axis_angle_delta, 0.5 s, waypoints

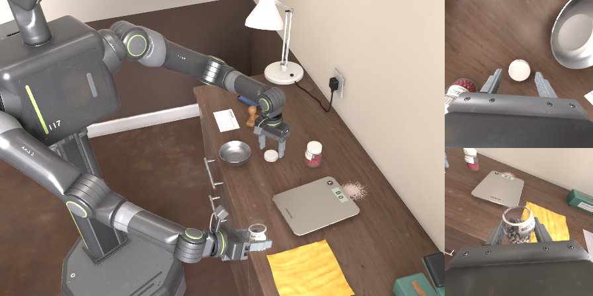R 674 187 91, 27 86 -44, 94 -14 31, 54. L 417 509 37, 0 0 -100, -99 -15 0, 66. Camera 1159 -299 1038, -58 46 -67, 67 74 -7

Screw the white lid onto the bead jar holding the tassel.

right position: -0.1 0.2 0.6; rotation: 0.83 -0.51 0.24 0.7; gripper: 4.6
left position: -0.1 0.0 -2.2; rotation: 0.51 -0.84 0.20 0.2; gripper: 6.0
